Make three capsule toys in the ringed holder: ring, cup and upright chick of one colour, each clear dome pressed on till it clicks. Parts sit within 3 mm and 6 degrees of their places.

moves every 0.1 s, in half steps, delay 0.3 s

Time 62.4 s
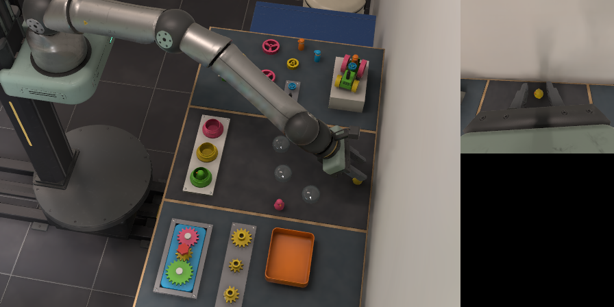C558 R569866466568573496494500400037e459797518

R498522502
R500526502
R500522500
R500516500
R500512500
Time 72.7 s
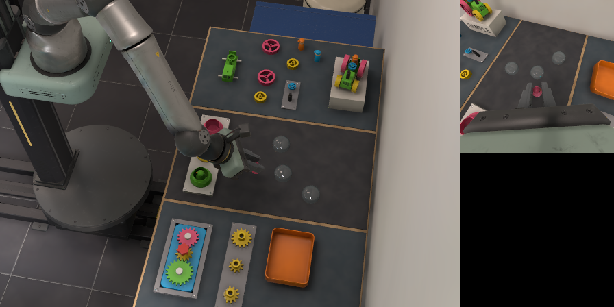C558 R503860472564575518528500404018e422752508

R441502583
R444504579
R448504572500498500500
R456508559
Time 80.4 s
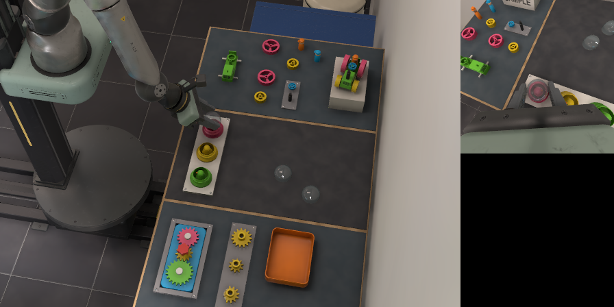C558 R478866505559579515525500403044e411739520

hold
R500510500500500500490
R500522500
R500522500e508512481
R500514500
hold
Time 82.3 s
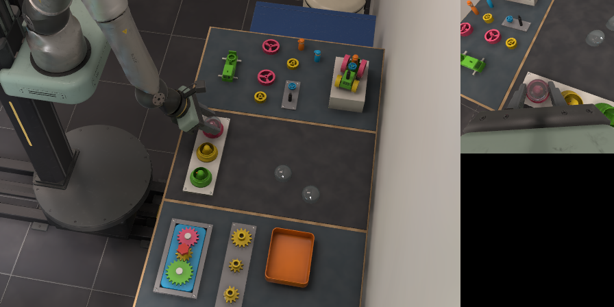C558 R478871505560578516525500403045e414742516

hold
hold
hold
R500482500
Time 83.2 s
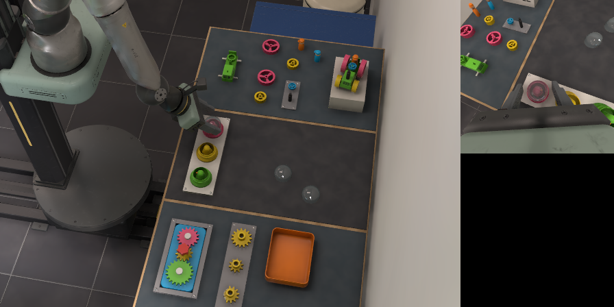C558 R479866504559579515525500403060e410738520

R583496436500510500500
R584498438500510498500
R583500434500510498500
R583502434500510500500
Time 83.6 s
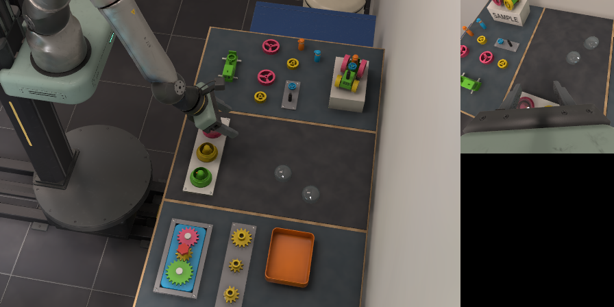C558 R494858493559579512519501402066e416742519

R580508441498510500500
R570516446498510498500
R552530460500508498500
R532540476500506498500
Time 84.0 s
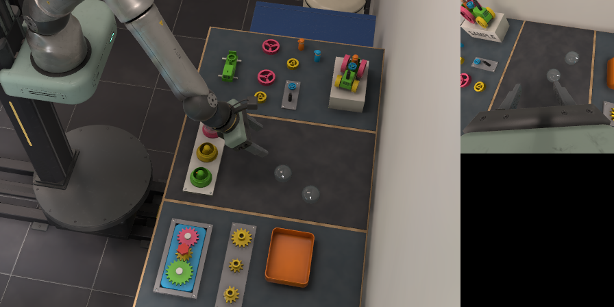C558 R513858479560580508512501401066e428751516

R513534489
R502522496
R500512498
hold
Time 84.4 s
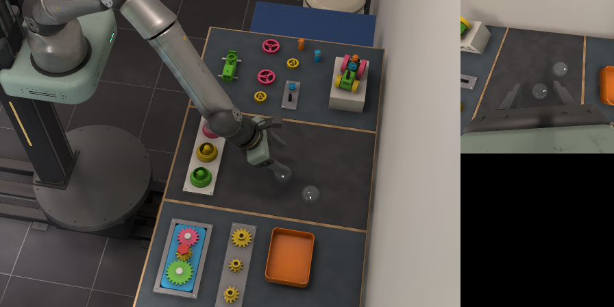C558 R523865472561579505507500400066e435760512

hold
hold
R500516502
R500534502
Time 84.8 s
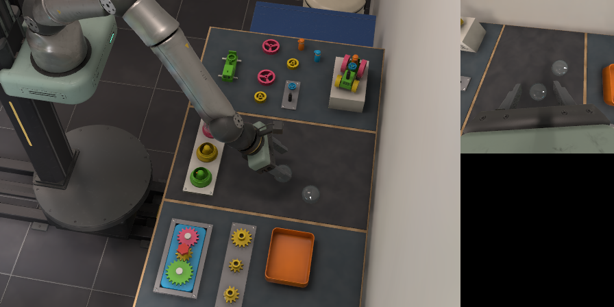C558 R523867471561579504507500400066e435761512

R500540500
R500536500
R500526500
R500518498
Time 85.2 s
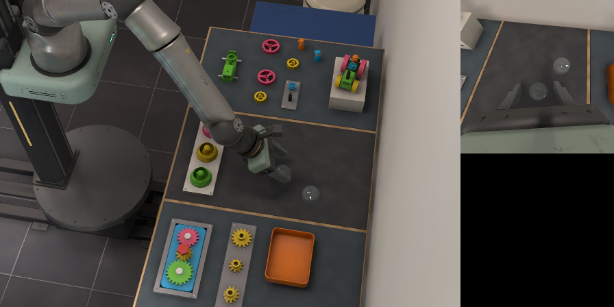C558 R523873471561579504507500400066e436764509

hold
hold
R500500502500500500474
hold
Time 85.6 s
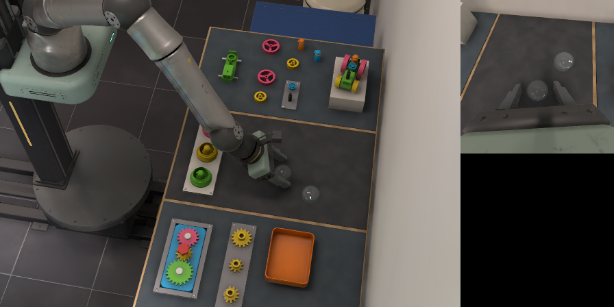C558 R523877471561579504507500400066e437766507

R500500500
hold
hold
hold
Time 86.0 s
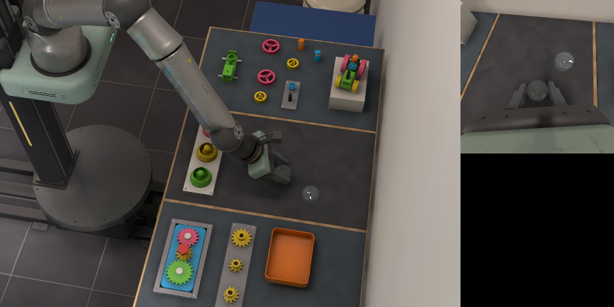C558 R523877471561579504507500400043e437766507

R498480500
R494460503
R473440509
R445434516
R420450525500502500500
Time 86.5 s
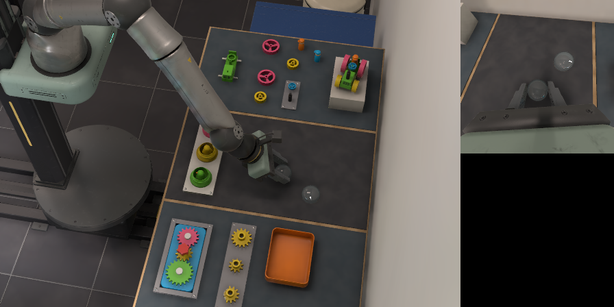C558 R523874471561579504507500400043e435763509

R405478531
R397494534
R397500534
R401504533
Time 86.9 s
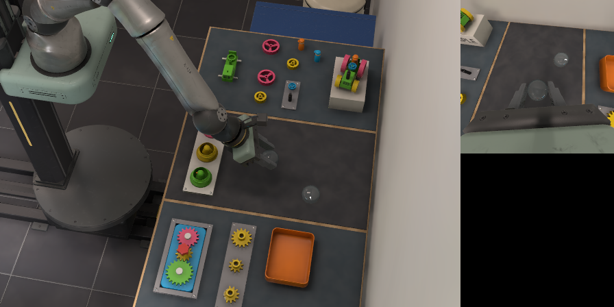C558 R509863476562579503506500400043e423749513

R405506531502502502500e446470506
R420508527
R440514519
R465518512
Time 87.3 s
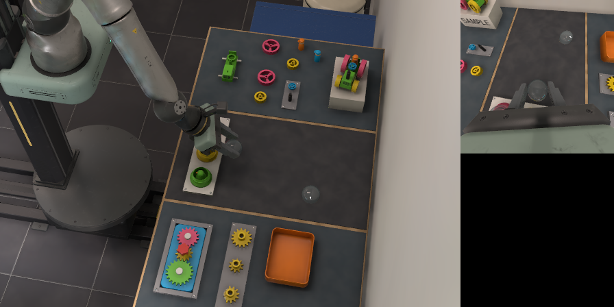C558 R486862483561579503506500400043e410741515

R485518506
R496514502
hold
hold
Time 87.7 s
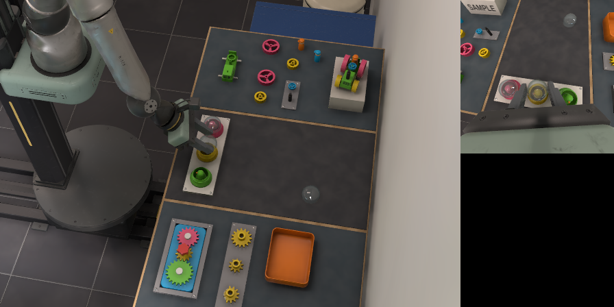C558 R475865486561579503505500400043e407740514

hold
R500510500498500500490
R500520500
R500520500
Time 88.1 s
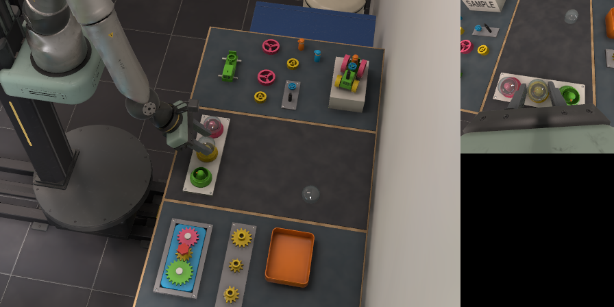C558 R475867487561579503505500400044e407741514

R500514500
R500508500
hold
hold
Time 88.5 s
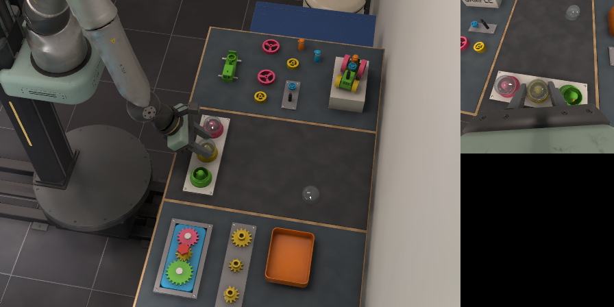C558 R475870487561579503505500400044e409743512

hold
R500506500
R500510500
R498514500
R498518500
